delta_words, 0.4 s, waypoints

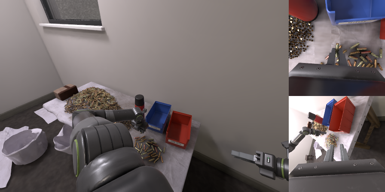R 402 499 262, -56 53 64, 71 71 3, 17. L -19 696 542, 13 98 15, 83 -3 -56, 9. Camera 761, 0 57 82, 100 0 0

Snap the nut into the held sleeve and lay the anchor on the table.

R right 0 L left 41 down 44 away 28 tipleft 2 close 9
